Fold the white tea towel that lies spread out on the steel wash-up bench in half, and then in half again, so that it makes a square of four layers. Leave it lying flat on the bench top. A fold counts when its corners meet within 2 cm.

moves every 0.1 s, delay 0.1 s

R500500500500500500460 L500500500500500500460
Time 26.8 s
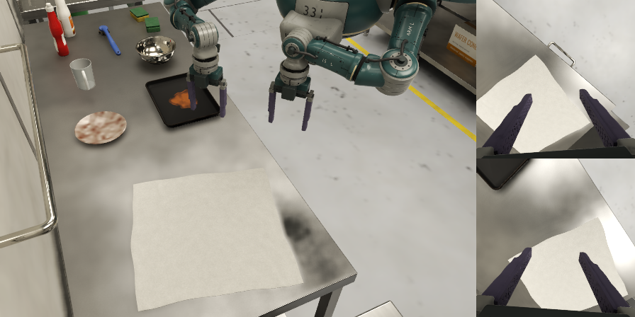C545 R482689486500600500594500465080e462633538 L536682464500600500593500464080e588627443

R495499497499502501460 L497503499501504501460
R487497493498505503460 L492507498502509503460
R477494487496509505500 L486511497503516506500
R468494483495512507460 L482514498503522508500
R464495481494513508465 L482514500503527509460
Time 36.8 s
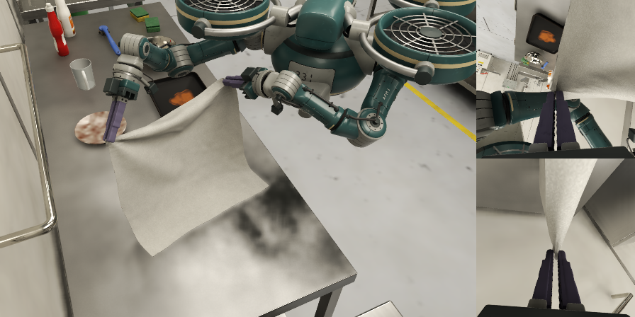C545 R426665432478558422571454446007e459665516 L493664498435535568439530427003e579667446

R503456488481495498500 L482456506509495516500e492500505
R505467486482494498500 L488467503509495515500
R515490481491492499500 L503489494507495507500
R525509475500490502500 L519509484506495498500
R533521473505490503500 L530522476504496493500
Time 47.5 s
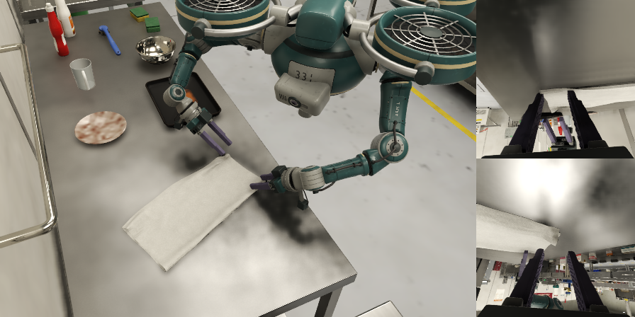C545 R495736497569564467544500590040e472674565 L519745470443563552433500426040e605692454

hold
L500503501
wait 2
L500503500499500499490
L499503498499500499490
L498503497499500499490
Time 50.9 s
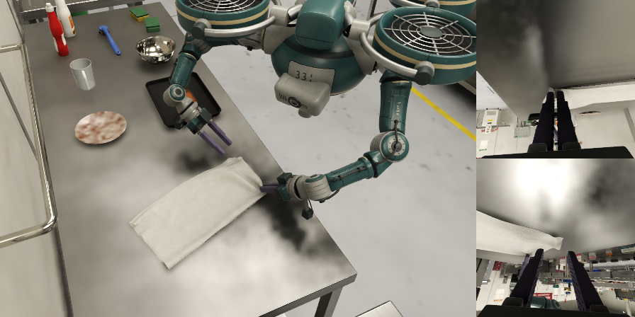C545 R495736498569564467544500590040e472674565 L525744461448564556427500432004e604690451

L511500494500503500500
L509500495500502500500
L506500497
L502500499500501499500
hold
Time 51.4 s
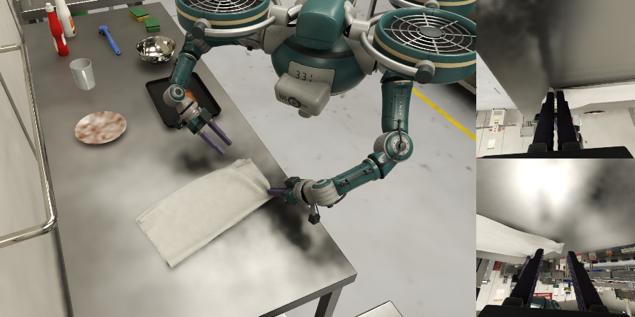C545 R495736498569564467544500590040e472674565 L529743459450564558425500434004e605689450

hold
hold
R506499495499502500500 L500500500
R512498490499504500500
R519498485500506499500
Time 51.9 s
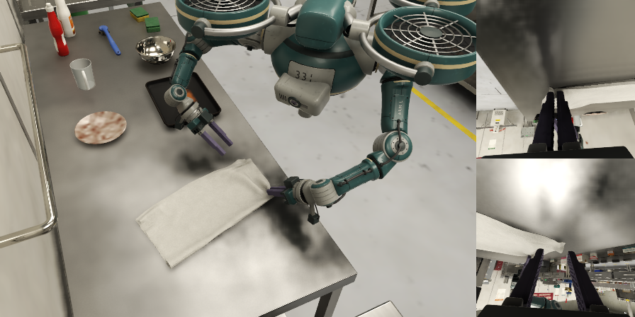C545 R497736496568564464546501589040e472675565 L529743459450564558424500435004e605689450

R523499481500507500500
R526499477500508500500
R527500477500509500500
R525503479500508500500
R522506481500507500500
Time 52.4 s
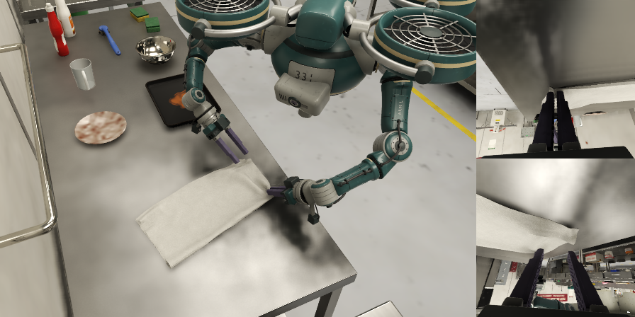C545 R510736485563564456558500582040e474678563 L529743459450565558424500435004e605689450

R518507484500505500500
R514507488499504500500
R507505494
R502502498500501500500
hold
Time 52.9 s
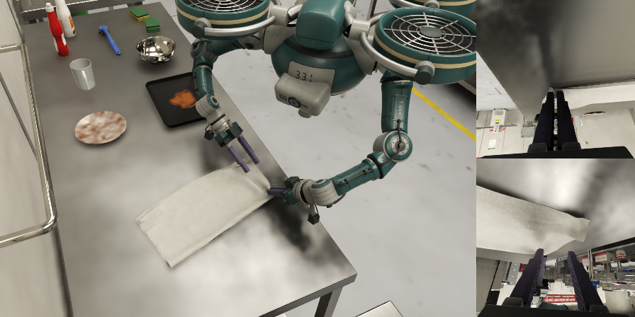C545 R516739479560564452562500578040e476683561 L529743459450564558424500435004e605689450

hold
R500500501
hold
hold
R500504500
R500512499
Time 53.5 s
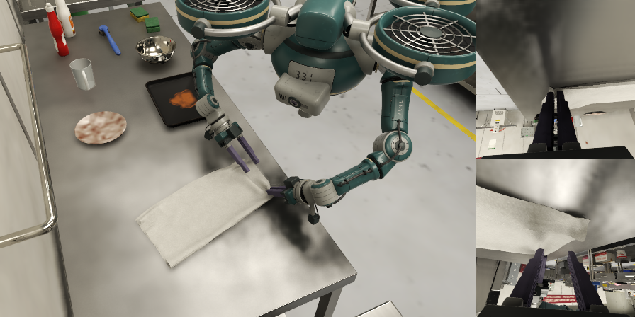C545 R516739480560564452562500578040e476683561 L529743459450564558424500435004e605689450

R501516499
R502513499
R501509500501500500500
R501505499
hold
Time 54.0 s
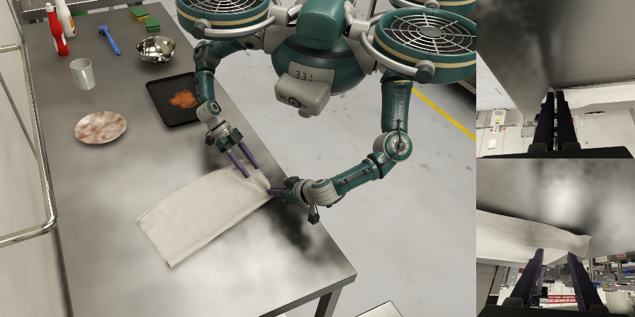C545 R516745479560564452562500578040e478687560 L529743459450564558424500435004e605689450

R501503500
R501502500
hold
hold
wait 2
R501503500
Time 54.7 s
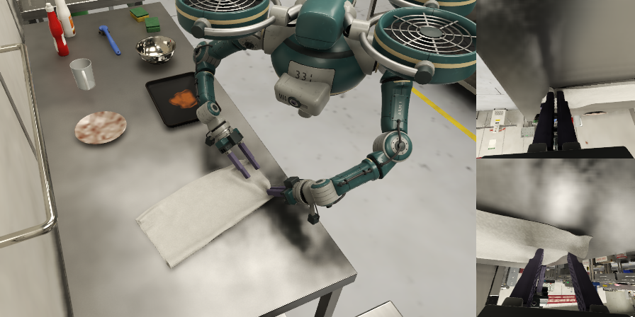C545 R516745479560564452562500578040e478687559 L528743459450564558424500435004e605689450

R500503499500500500490
R499503498500500500490
R498503497500500501490
R496503496500500501490
R496503496500500501490
R495503495501501501490
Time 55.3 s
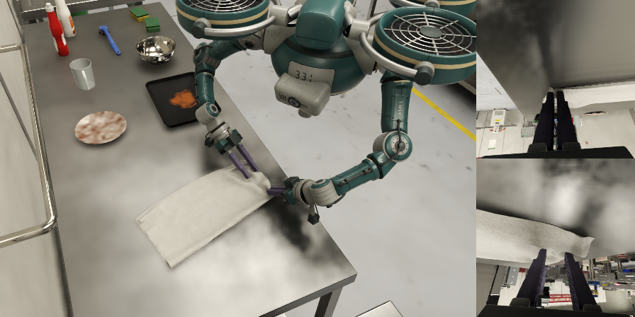C545 R516745477561563452562500578030e478688558 L529743459450564558424500435004e605689450

R496503495501501501490
R496503496500500501490
R497503497500500501491
R499503499500500501494
R500503500501500501495
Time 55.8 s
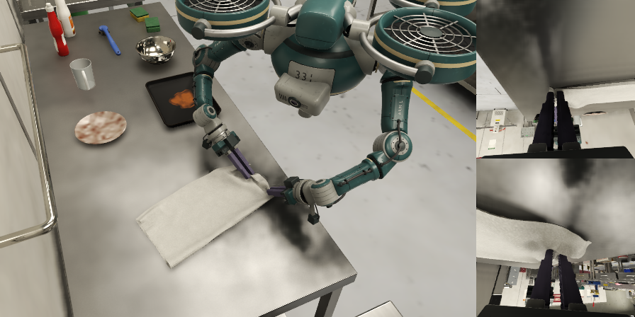C545 R514745475561563452563500578006e477688557 L529743459450564558424500435004e605689450

hold
hold
R499496500 L500494500
R498488500 L499488499
R497478499 L497480498
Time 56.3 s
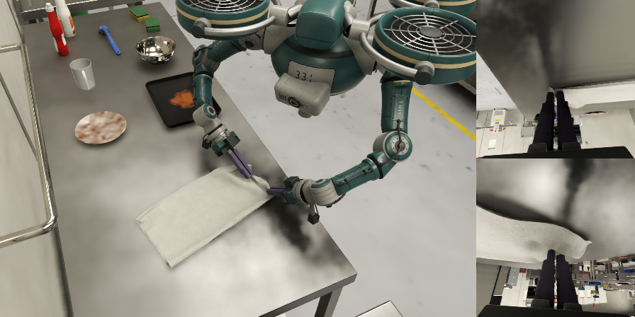C545 R514744475560564452563499578003e476687557 L528742459450564558424500435004e606688450

R495473499 L494475499
R492472499 L492473500
R490473499 L490475500
R491478500 L490478500
R492484500 L491483501
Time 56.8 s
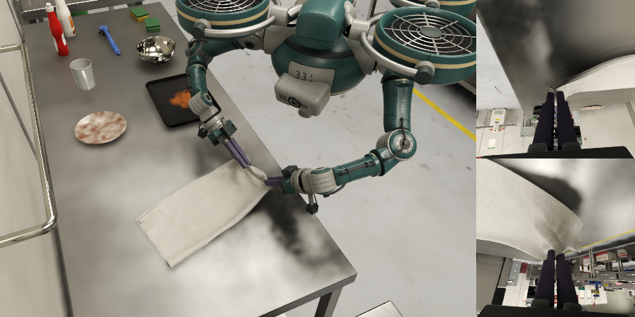C545 R510730475560564452563500578003e470680558 L525730459450565558424500435004e605684447

R495491500 L495491501
L498497500
hold
hold
hold
hold
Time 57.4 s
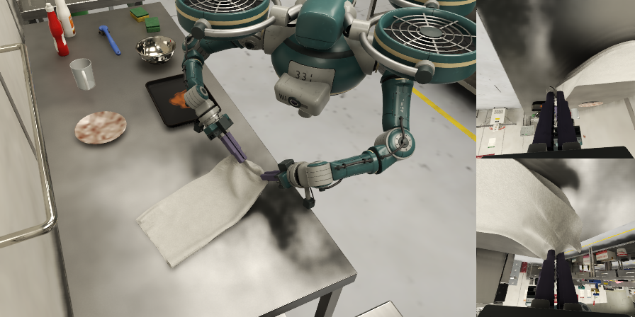C545 R508727475560564452563499578003e470678558 L523726459450564558424500435004e604683446

R500501500 L500501500
R501505499 L501506499
R502510498 L502511498
R506515497 L505517497
R509518495 L508520496e503503502
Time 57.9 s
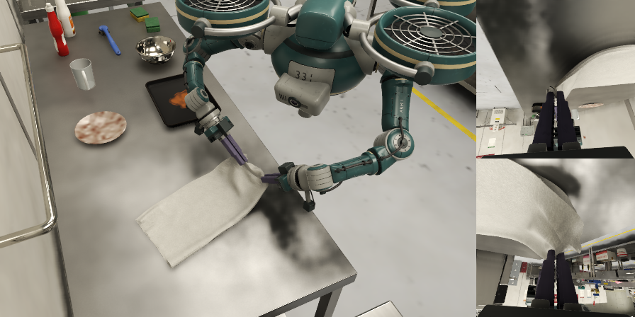C545 R509731474560564452563499578003e471681557 L524730458450564558424500435004e604685447

R511519494 L512520494
R513518493 L514518492
R514517493 L515518492
R514516493 L514516493
R512514494 L512514494
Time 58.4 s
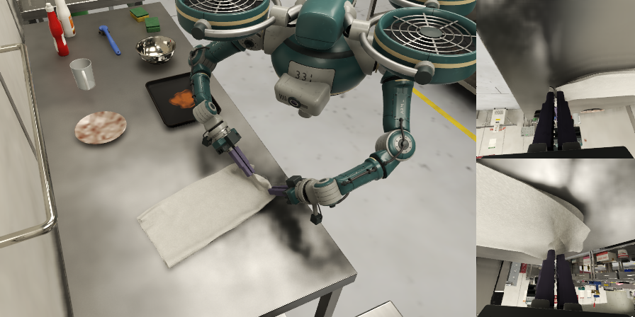C545 R516740470560564452563499578003e475689553 L531740455450564558424500435004e606687448

R510512495 L510511495
R507510496 L508508496
R505508497500500500537 L505505497
L503503498
R501501500
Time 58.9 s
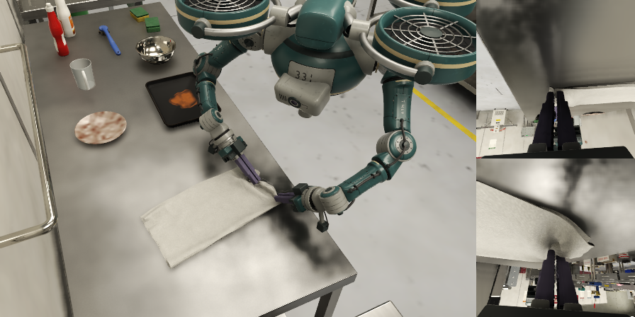C545 R519744468560564452563499578008e478693551 L534744453450564558424500435004e607687449

hold
hold
hold
hold
hold
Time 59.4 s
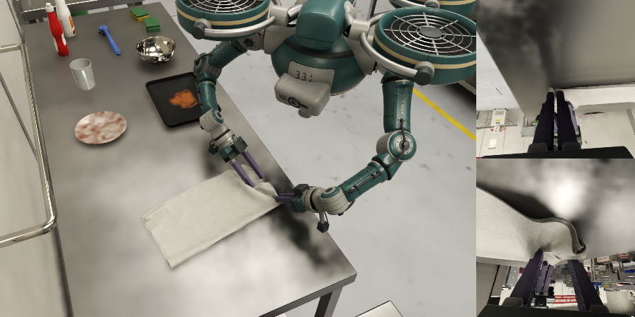C545 R519744469560564452563499578040e478693551 L534744453450564558424500435004e607687449

hold
R501500501
hold
R502499501
R502497502
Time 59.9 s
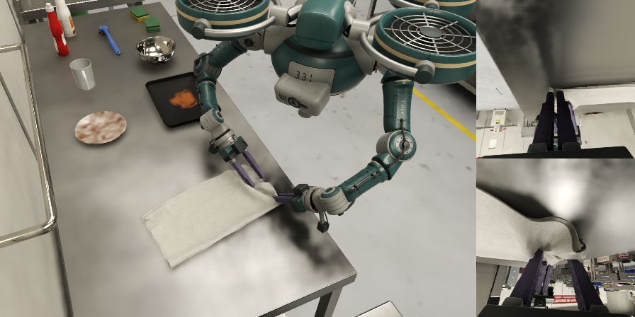C545 R520744469560564452563499578040e478692551 L534744453450564558424500435004e607687449

R501491502
R499486503
R497482509
R496482517
R494487523
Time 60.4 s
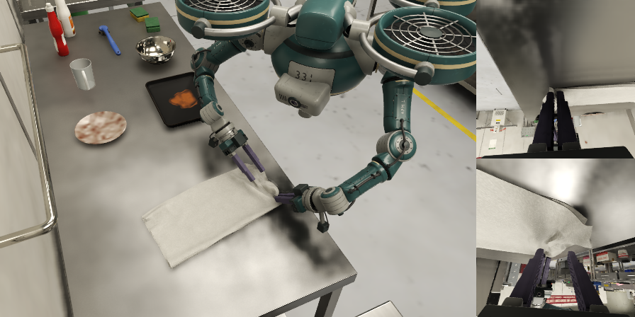C545 R519737473560564452563499578040e475687555 L534744453450564558424500435004e607687449

R492493524
R492496521
R494498517
R497499510
R499500504
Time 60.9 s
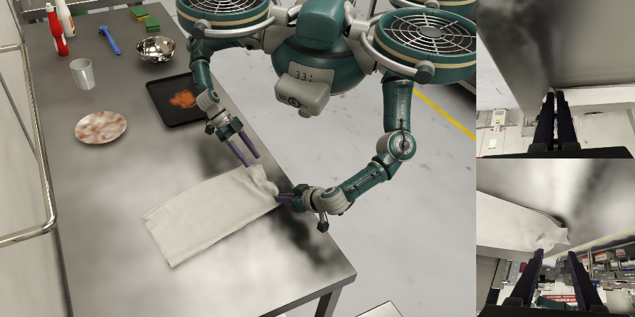C545 R516735483560564452563499578040e473678563 L534744453450564558424500435004e607687449

hold
hold
R494501498500501500494
R487502496500503501500
R480503494499504501500
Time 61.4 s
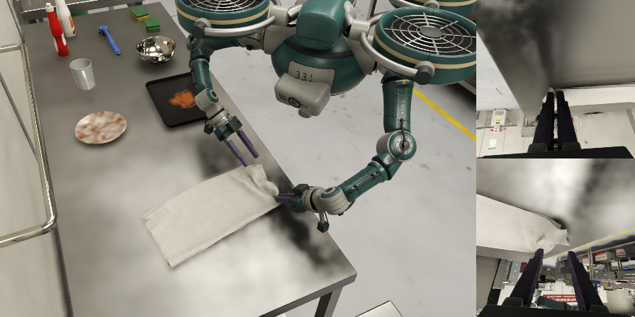C545 R514735482559564451564500577040e472677563 L534744453450564558424500435004e607687449

R477506493500504500500
R480509494500504500500
R486510496
R493507499
hold
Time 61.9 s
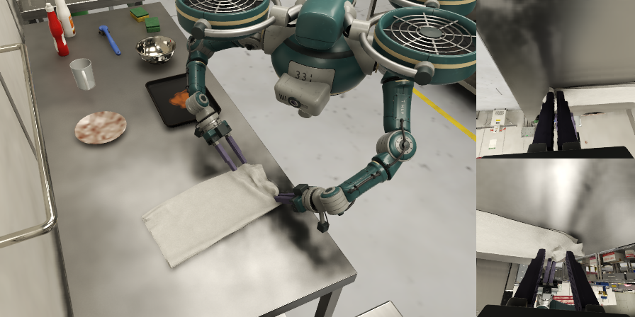C545 R505739480556564448568500574034e473679562 L534744453450564558424500435004e607687449

hold
hold
R500504500
R501511500500501500500
R501514499
R501512499
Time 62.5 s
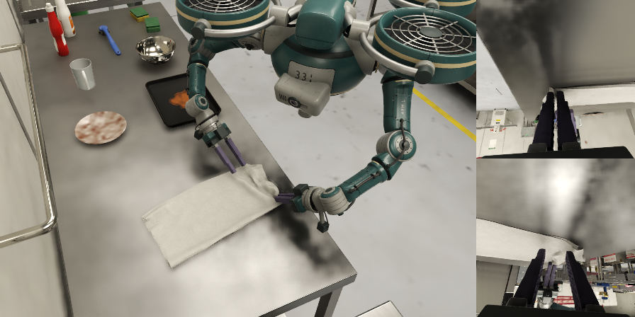C545 R505742480556564448568500573034e474681562 L534744453450564558424500435004e607687449

R501508499
R501505499
R501503499
R501502499
hold
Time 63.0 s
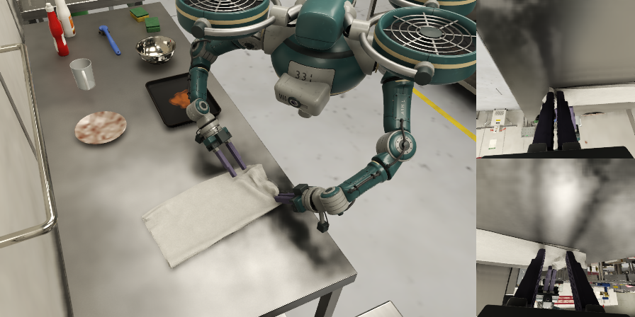C545 R506745479556564447568500573034e475683561 L534744453450564558424500435004e607687449

hold
R501502500
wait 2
R500502500500500501490
R499502498500500501490
R498503497500500501490
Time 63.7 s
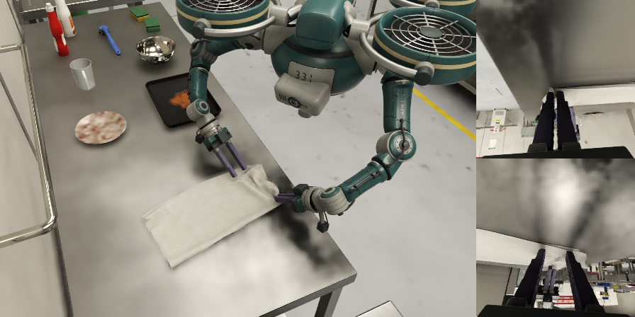C545 R506745479556564447568500573029e475683561 L534744453450564558424500435004e607687449

R497503496500500501490
R496503497501500501490
R496503496501500501490
R496503496500500501490
R497503497500500501493
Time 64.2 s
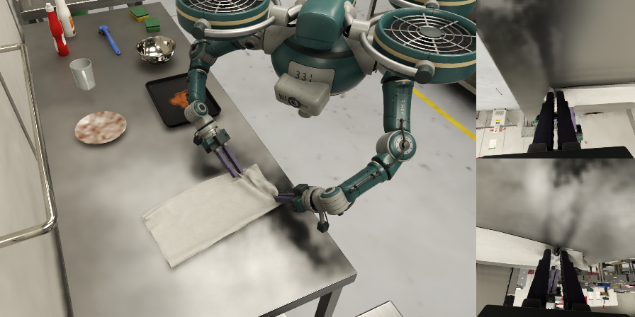C545 R504745476556564447568500573015e475684559 L534744453450564558424500435004e607687449

R497503498500500501493
R498503499501500501493
R499503500501500501493
hold
hold
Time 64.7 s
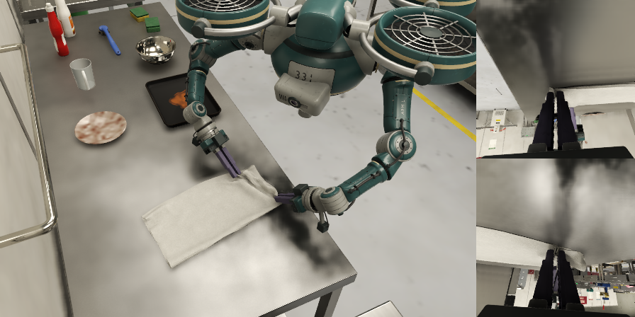C545 R503745476556564448568500573005e474685558 L534744453450564558424500435004e607687449

hold
hold
R500498501504500496500 L500495500502497498500
R500492500507500491500 L499490500504495496500
R499485499511500486500 L498484498507492493500
R498480499513500483500 L497481498508490491500
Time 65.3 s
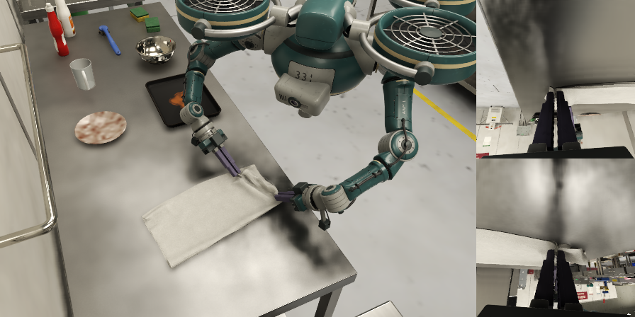C545 R503742476563562453567486573004e472684555 L534740452450564558429508430004e608686448

R498479498515500480500 L497480498509489490500
R498481498516500479500 L497481498509489490500
R497483498516500479500 L497483497510488490500
R497485498516500479500 L496485497510488490500
R497487497515500480500 L497487497509489490500
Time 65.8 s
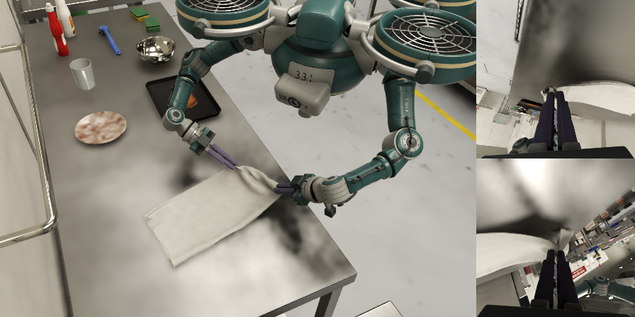C545 R502732475583545467555445563004e470687544 L532731451450564558448531420004e609683445

R497489497514500482500 L497488497508490491500
R498491498511500485500 L497490497507492493500
R499493499509500489500 L497492498506494495500
R499496499505500494500 L498495499503497497500
hold
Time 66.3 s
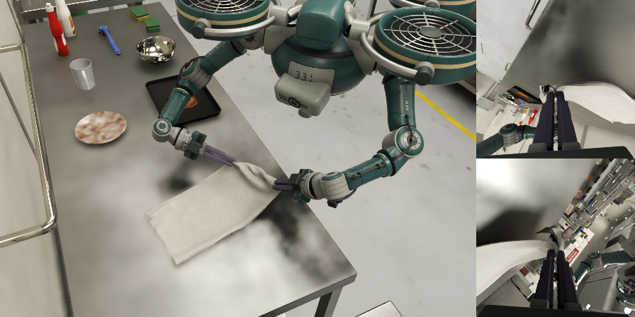C545 R501728474592529474539423551004e470690535 L531726450450564558463545419004e608680444

hold
R500501500500500500500
hold
R500500500
hold
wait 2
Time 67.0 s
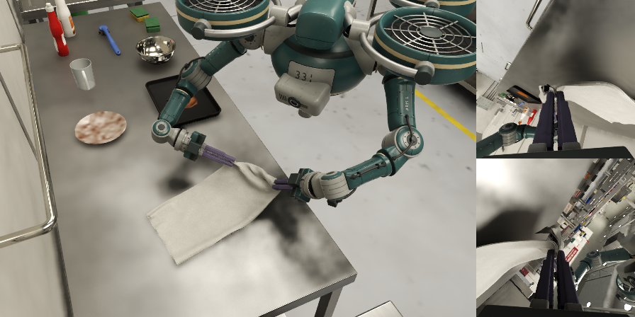C545 R501728474592529474538423551004e470690534 L531726450450564558463545419004e607680444

R499501499510503497500 L500500500503495496500
R498502499521506494500 L500500499507491492500
R498503499530509492500 L500499499510488489500
R498504500534511491500 L499499499511486488500e499495497
R498503503537512491500 L499500499512485487500
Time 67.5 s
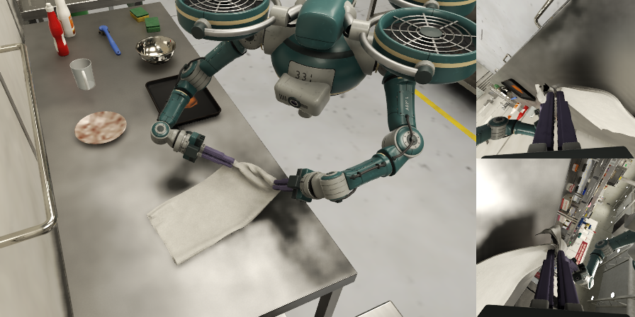C545 R500729473592528474533407514004e470689533 L530726450450564558483559421004e607680444

R499502505537511491500 L499500498512485487500
R500501505535510491500 L500500499512486487500
R500499502533510491500 L500499499511487488500
R500499500529509492500 L501499500509488490500
R499499499523508494500 L501500500507490492500
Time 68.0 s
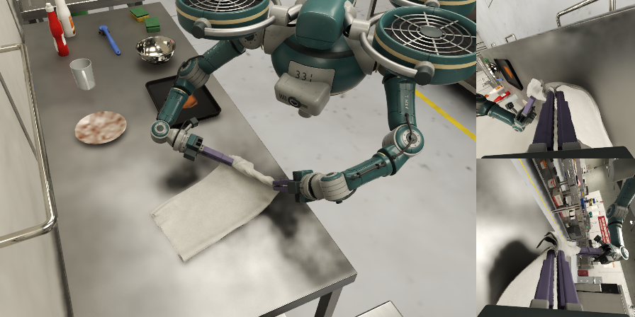C545 R500729475592529474514412454004e468687534 L530726449450564558516573433004e607678443

R499500499514505496500 L501501500504495495500
hold
hold
L500499500500500500500
hold
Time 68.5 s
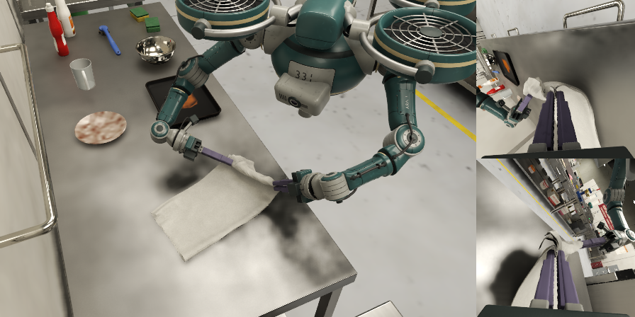C545 R499729475592528474509418443004e468687534 L531726449450564558522574437004e607678443

L500500500
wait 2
R503503503501503502500 L503503502500499500500
R506506505502506505500e495491522 L507508505
R509511509502511508500e493485533 L511514508500498500500
R510514509501514511500 L512517509499498501500
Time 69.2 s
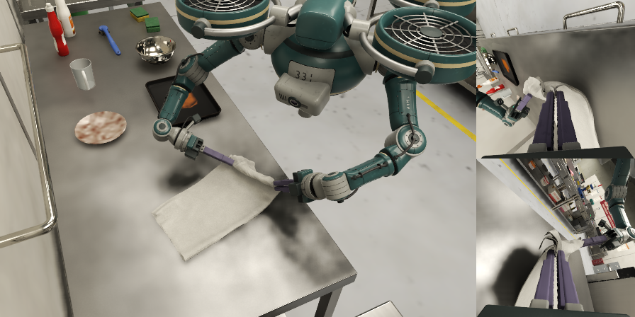C545 R501731476589533469509420441004e467684541 L532728450449564557523574437004e611680444

R507517505497513515500 L509519506497501503500
R501517498492509518500 L503519500494504506500
R493515491485502521500 L496515493491508509500
R490512488479494523500 L492511490488512511500
R490508487475488525500 L491508490486514513500
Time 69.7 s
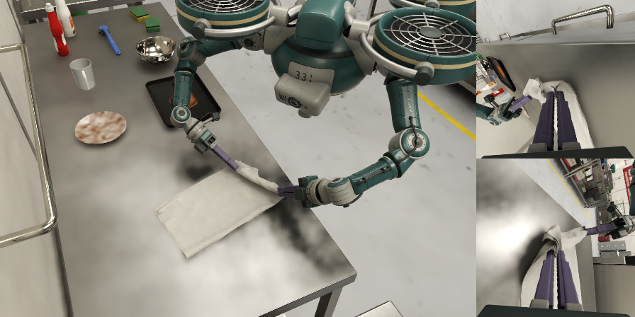C545 R502739476571551451526417451004e466679552 L534737451446564555511570429004e611684446

R491505487473485526500 L492507491485516514500
R493503490474482526500 L494506493484516514500
R495503492475481527500 L494505494484517515500
R496503493476480526500 L495505495485517515500
R497504494476479526500 L496505496485517514500
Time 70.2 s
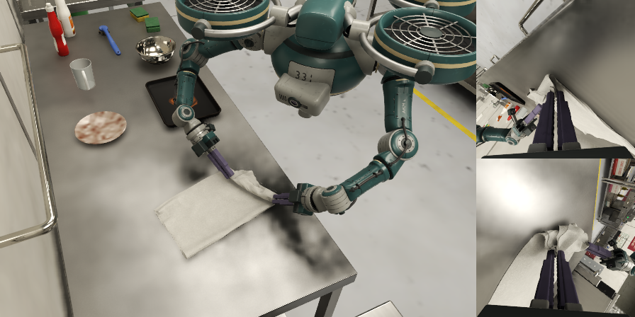C545 R498741470560559446571429502004e468681552 L530740447445564554473547416004e605685447

R497504495476479526500 L497505497484516514500
R498505496477478527500e502501501 L498505498484516514500
R499505498479479525500e501500501 L498505498485516513500
R499504498482480523500 L498504498487514512500
R499504500485484519500 L499504499489512510500
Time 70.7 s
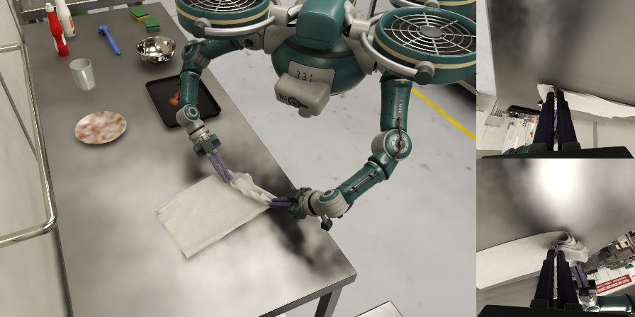C545 R497743468553563443582477552004e469682553 L529742446445565553441515420004e602686448

R500503500488487515500 L500503500491510508500
R500503500492492510500 L500502500494506505500
hold
hold
hold
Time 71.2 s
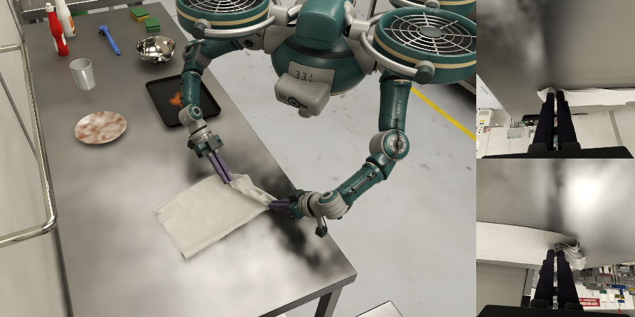C545 R497744468550564442575501566005e470682553 L529743445444564552432500427004e602686449

R501498502505505495500 L501495501502498498500
R501493504509510491500 L502490503504497497500
R504490507513515486500 L505486507505496495500e514495495
R507488511516518483500 L508486511506495494500e520495496
R512490516516517483495 L513489516507494494500e524498499
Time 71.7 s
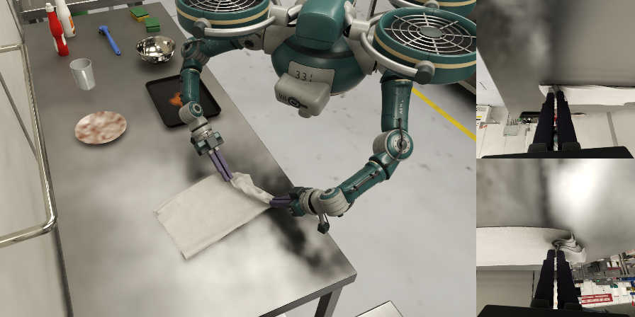C545 R498741470551564443583482553004e468678555 L530739447445565553435508424004e607685447

R515493520513515486500 L515493520506495495500
R517496522511513488500 L517496523505496496500
R518498522509510490500 L518498523504497496500
R518501521 L519501522503499498500
R518504519500499499500 L518504519501502500500
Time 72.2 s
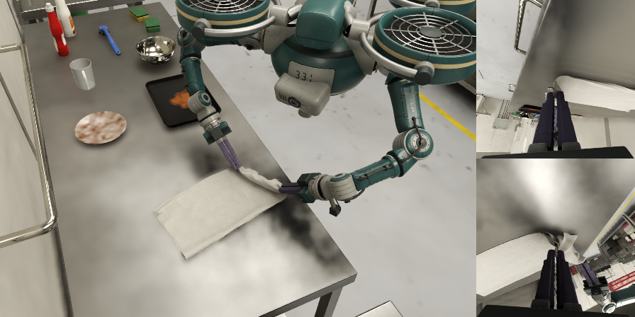C545 R506738480552565444585455527003e466669560 L539736457447565554443519420004e621686449

R515507511494491506500 L515507511498506503500
R510509501489485511500 L510509502496508504500
R505510493486481514500 L504510494495509506500
R502510491485480515500 L501510491494510506500
R500509491486482515500 L500509490494509506500
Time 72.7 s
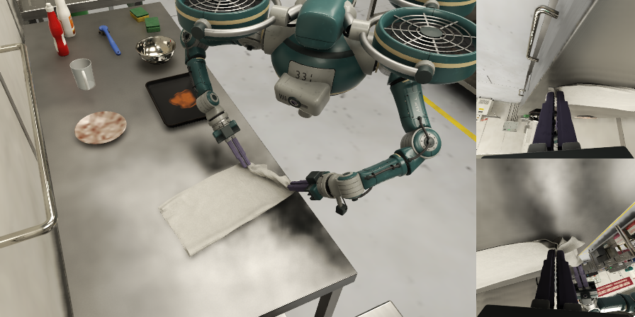C545 R512742482554564445582474550003e469675561 L544740460448564557433511427004e622687451

R499507492487484513500 L499507491495507505500
R499506494490488510500 L499506493496506504500
R498506496493491508537 L499504495497505503500
R497506497497495505500
R496506497 L500501499
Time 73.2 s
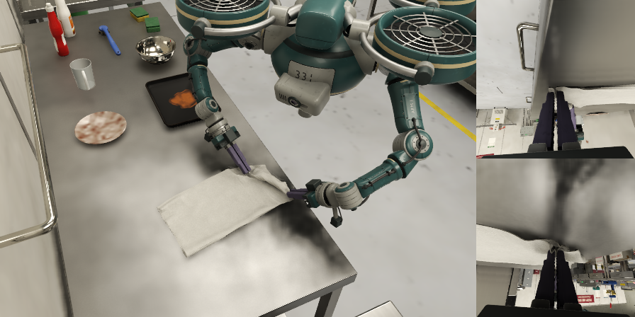C545 R512744479555564446570500571003e470679559 L543743456450564558424501435004e618688450

R495506496501500501500
R494505495
R495505497 L501500500
R496504498
R497502499
